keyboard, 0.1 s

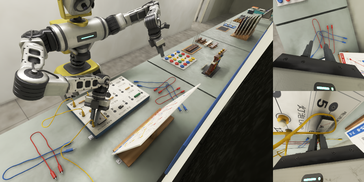R -146 611 425, -13 81 -58, 98 0 -22, 11. L 195 410 819, 45 88 15, 31 0 -95, 37. Base. Camera 1470, 7 67 74, 99 -11 0

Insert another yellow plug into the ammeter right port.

R> z14
